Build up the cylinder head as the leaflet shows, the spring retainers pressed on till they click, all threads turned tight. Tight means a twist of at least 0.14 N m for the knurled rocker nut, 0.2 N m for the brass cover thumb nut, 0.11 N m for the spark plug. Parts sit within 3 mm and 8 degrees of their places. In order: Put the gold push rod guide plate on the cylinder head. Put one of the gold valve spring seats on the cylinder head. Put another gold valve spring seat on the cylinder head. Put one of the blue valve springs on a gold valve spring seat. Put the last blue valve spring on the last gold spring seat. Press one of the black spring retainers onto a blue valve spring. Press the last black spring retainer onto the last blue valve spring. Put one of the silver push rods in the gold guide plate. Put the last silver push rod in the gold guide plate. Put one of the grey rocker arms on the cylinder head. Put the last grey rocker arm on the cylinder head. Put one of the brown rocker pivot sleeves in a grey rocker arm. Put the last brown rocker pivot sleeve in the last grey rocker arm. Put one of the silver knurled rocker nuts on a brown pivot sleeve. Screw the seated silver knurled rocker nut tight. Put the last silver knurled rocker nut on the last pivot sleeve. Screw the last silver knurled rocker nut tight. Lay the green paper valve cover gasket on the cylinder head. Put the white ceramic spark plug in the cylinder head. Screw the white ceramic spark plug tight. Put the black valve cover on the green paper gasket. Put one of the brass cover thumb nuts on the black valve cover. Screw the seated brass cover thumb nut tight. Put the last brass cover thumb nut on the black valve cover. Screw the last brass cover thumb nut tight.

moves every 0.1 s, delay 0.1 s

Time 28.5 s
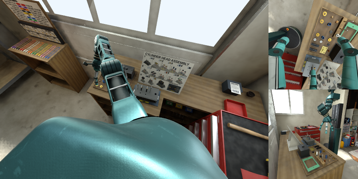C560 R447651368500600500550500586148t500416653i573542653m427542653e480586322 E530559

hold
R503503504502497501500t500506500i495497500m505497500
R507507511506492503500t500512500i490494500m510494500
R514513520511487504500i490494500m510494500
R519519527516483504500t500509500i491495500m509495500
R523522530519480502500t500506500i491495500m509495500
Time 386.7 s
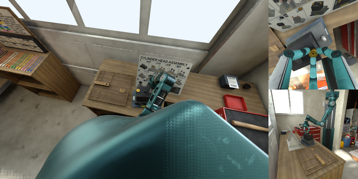C562 R538672341500600500546500411022t500480652i517510652m484509652e514641274 E461561

Rm505496497
Rm506496497
Rt500504498i494496497m506495497
Rm507495497
Rt500503499i495497498m505496498
Rt500501500i498499500m502499500
Rt500499500i501500500m499500500
Rt500498500i501501500m499501500
Rt500498500i502501500m498501500
Rt500497500i502501500m498501500
Rt500498500i502501500m498501500
hold
Rm497502500
Rt500499500
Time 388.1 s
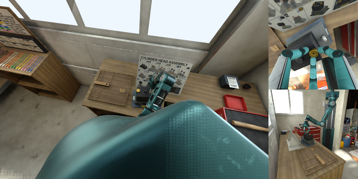C562 R538672341500600500546500411030t500476652i521512653m481511653e514642274 E461561

R500500501
R495500511
R489500516
R486500497499500500500
R490500474
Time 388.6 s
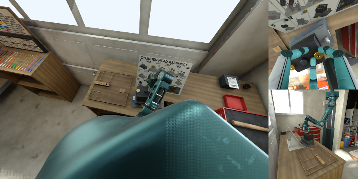C562 R536672345500600500546500411033t500475652i522513653m478512653e514641276 E461561

R508501467
R525501477i491495497
R529499505i495497498
R522500528i499499500
R500502531t500512497
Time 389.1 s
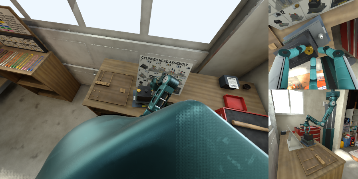C561 R542671338500600500547500412039t500465655i521512652m478512653e517642274 E461561

R476501519
R469500495t500501500m508496498
R478500473m509495497
R504500468m503498499
R525501479i492495497
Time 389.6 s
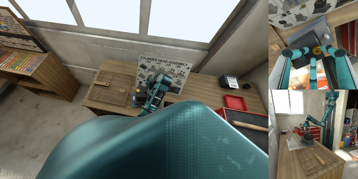C562 R535672338501600500546499411037t500476652i528516655m479512652e513642272 E461561

R531500507t500499500
R524501529i499499499
R501501531t500511497
R475501519
R467500495t500501500
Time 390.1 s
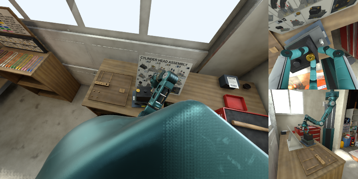C562 R540672344499600498546499411039t500475652i521512652m471517654e516639277 E461561

R478500473m509495497
R504500469m503498499
R526501480i492495498
R531500507i495497499m499500500
R524501529i498499500
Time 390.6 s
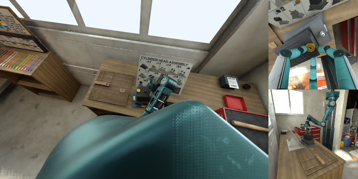C561 R540672336499600500547500412039t500466655i522513652m479512652e515643271 E461561

R500501531t500512497
R474501518i501500500
R466500495t500501500m507496499
R478500473t500499500m509495498
R505500469m503498500
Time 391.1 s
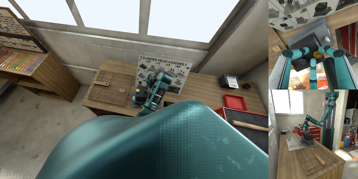C562 R535672342501600500546500411037t500477652i527516654m477513653e513641275 E461561

R526501479t500499500i491495498
R531500507m499500500
R524501529i498499500
R500501531t500512497
R474500519t500505499
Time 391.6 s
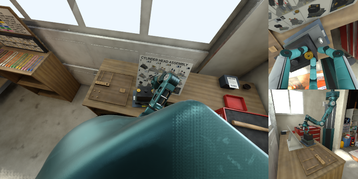C561 R544672342500600499546499411036t500474653i521512653m476514653e518640276 E461561

R467499495t500501500
R478500473m509495498
R504501469t500499500m503498499
R526502479t500499500i492495497
R531500506i495497498
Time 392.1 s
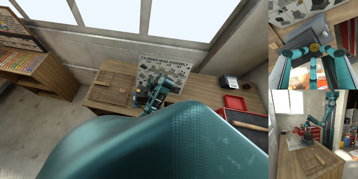C562 R538672336500600500546500411034t500475653i524514653m479512652e513643271 E461561

R525500527i499499499m499500500
R506501520t500512497
R486501501
R482500493t500501500
Rm502499500
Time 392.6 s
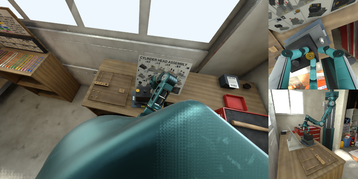C562 R539673340500600499546500411033t500477652i521512652m477513652e514641274 E461561

R495499499
Rt500499500
hold
hold
hold
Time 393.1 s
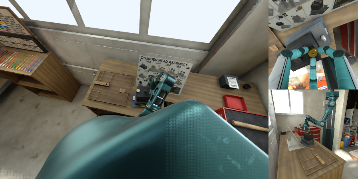C562 R539672340500600499546500411033t500475652i521512652m479512652e514642274 E461561

hold
hold
hold
R495500512
R489500519
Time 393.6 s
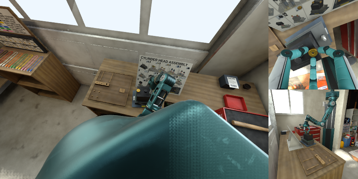C562 R539672340500600500546500411033t500475652i521512652m479512652e515642274 E461561

R485500500
R489501474
R507501467i498499500
R525501477i492495498
R529500505
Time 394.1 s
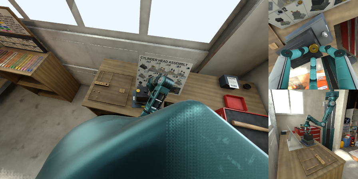C562 R536672336500600500546500411036t500475652i525515653m479512652e512643270 E461561

R522501529t500506499
R500502532t500512497i499500500
R476501519
R469499494t500501500
R478499472m509495497
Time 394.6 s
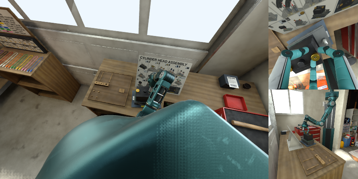C562 R536673345499600499546499411035t500476652i521512652m474515654e513640277 E461561

R504500468m503498499
R526502479m501500500
R532500507i495497498
R524501529t500505498i499499499
R500501531t500512497
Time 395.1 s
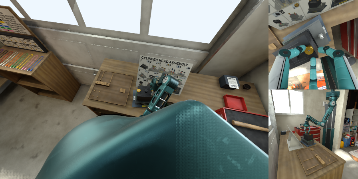C561 R544672339500600500546500411037t500468655i521512652m479512653e517642273 E461561

R474501518t500505498i501500500
R467500495t500501500m507496498
R478500474t500499500m509495497
R504500469m503498499
R526501479i491495498m501500500
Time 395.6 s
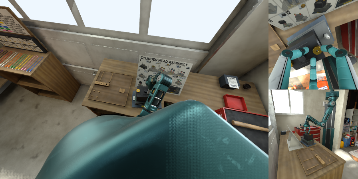C562 R535672338501600500546499411038t500476652i529517654m479512652e513642272 E461561

R531500506
R524501529i498499500
R500501532t500512497m499500500
R474501519t500505499
R467500495t500501500m507496498
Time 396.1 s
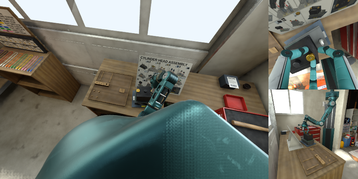C562 R540673344499600499546499411038t500476652i521512652m470517654e516640277 E461561

R478500473m509495497
R504500469t500499500m503498499
R526501479
R531500506t500499500i495497498
R524501529t500505499i499499500m499500501
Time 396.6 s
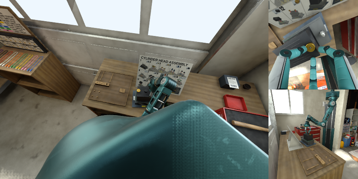C561 R540672336499600500547500412039t500466655i522513653m479512652e515643271 E461561

R500501532t500512497
R474500519
R467500495t500501500m507496498
R477500473m509495497
R504500469m503498499
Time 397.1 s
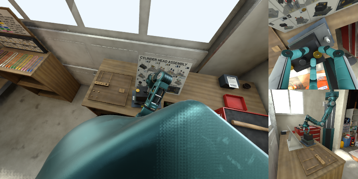C562 R535673342501600500546500411037t500476652i527515654m477513653e513641275 E461561

R526501479t500499500i491495497
R532500506m499500500
R525500527i498499499
R509501522t500511497
R488503502500498500500i501500500
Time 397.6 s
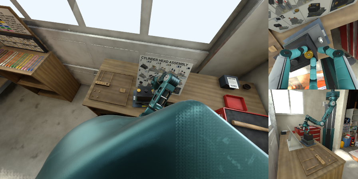C561 R544673342500600499546500411034t500473653i521512652m478513652e518640276 E461561

R483501494501486500500t500501500m502499500
R487500495501473500500m502499500
R494500498500465500500
R500500501500466500500
R503500502500479501500
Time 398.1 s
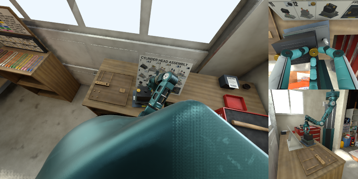C561 R539673340500600500577500436033t500475652i522512652m479512652e518640277 E461561

R503500501500492501500
R500500499m499500500
hold
hold
hold
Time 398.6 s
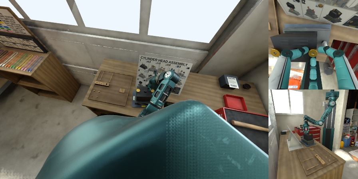C561 R539673340500600500584500446033t500475653i522512652m479512652e519638279 E461561

hold
hold
R501500500
hold
hold
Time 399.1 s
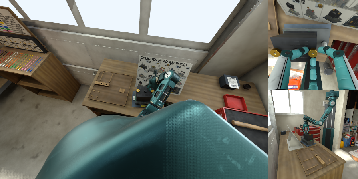C562 R539673340499600500584501446033t500475653i522512652m478512652e519638279 E461561

Rt500503500i498499500m502499500
R500499501499501499500t500505500i496498500m504498500
Rt500505500
Rt500505500i496498500m504498500
Rt500500499i496498500m504498500
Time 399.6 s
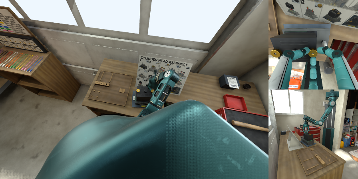C562 R539673340500600499584499445026t500479653i518511652m482511652e519638280 E461561

R500500499501501500500t500499499i496498500m504498500
R500500499501511500500t500502499i499500500m501500500
R500500500500522500500t500514495i487492493m513493493
R499500500500527500500t500524488i474485482m526485482
R499500500500528500500t500525487i473484480m527484480
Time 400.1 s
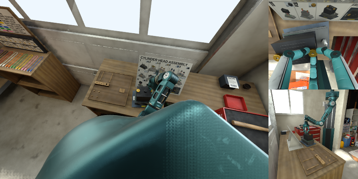C562 R539673340500600499571500429021t500480652i516509652m484509652e517639278 E461561

R500500500500528500500t500524487i472484480m527484481
R501499500500528499500t500526485i469482476m529483478
R501499500501528499500t500528483i466480472m532482475
R501499500501527499500
R502499499500521500500
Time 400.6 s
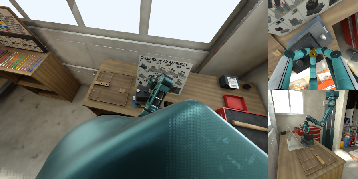C562 R539673340500600500528500404019t500482652i516509652m486508651e513642272 E461561

R502499499500514500500i466481473m531483475
R502499499500511500500
R502499499500510499500
R502499499500510499500
R502499499500510500500i466481473m531483476
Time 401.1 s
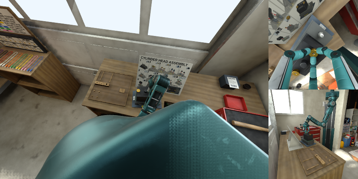C562 R539673340501600500506500400019t500482651i516509652m486508651e511643271 E461561

R502499499500510500500i466481473m531484476
R502499499500511500500m531484476
R502499498500511500500i465481473m531484476
R502499498500510500500i465481473m531484476
R502499498500510500500i465481473m532484477
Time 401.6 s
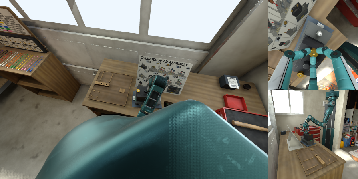C562 R539673340500600500490500400019t500483651i517510652m486508651e509644270 E461561

R502499498500510500500i465481473m532485477
R502499498500507499500i465481473m532485477
Ri465481473m532485476
R502499497499502500500i465481473m532485476
Ri465481473m533485476
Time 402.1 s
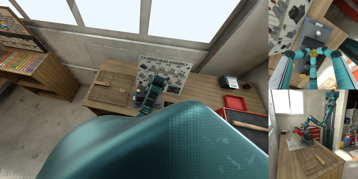C562 R539673341501600500479501402019t500483651i517510652m486508651e508644270 E461561

Ri465481473m533485476
Ri465481473m533485476
R500499499500500500500i465481473m533486476
Ri465481472m533486476
Ri464481472m533486476
R501499498i464481472m533486476
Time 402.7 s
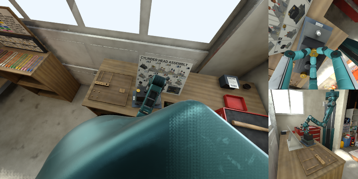C562 R538673341500600500480500402019t500483651i517510652m486508651e508644270 E461561

R500500499500500500500i464481472m533486476
Ri464482472m533487476
Rt501526484i464481472m533487476
Rt501526484i464481472m533487477
Rt501525485i465482474m531486478
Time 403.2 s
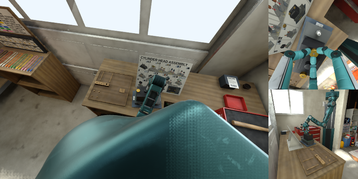C562 R538673341500600500481500402019t500483651i517510652m486508651e508644270 E461561

Rt500513494i481491490m517494491
Rt500499500i499500500m501500500
Ri501500500m499500500
Rt500499500i501500500m499501500
R500500500t500499499i501501499m499501499
Rt500498499i502501499m498501499
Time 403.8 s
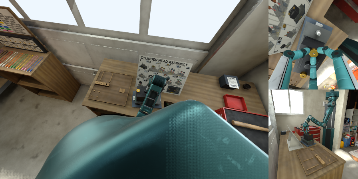C562 R538673341500600500480500402023t500481652i519511653m484509652e508644270 E461561

Rt500497499i503502499m497501499
Ri502501500m498501500
R500494499500501500500t500498501m498501501
R501485498500500500500m498501501
R495480498500493500500t500498501m498501501
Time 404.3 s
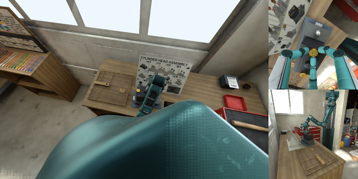C562 R538671341500600500479500402030t500477651i522513652m481511651e508644271 E461561

R484480499500482500500m498501501
R473482502499472500500
R466483503499466500500
R464488504500463500500
R466494504500462501500
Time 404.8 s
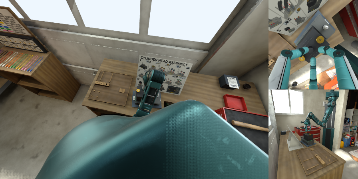C562 R527662341501600500522499402033t500475652i522513652m479512652e509643274 E461561

R469502504499462501500
R470510502499463501500
R475512501500467501500
R483509500500475501500
R492505500500485501500
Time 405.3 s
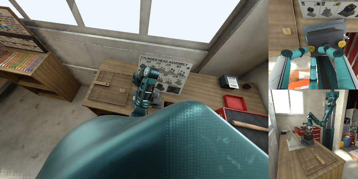C562 R512665342501600500576499435033t500475652i522513652m479512652e507642277 E461561

R497502500500493501500
hold
R501500500
hold
hold
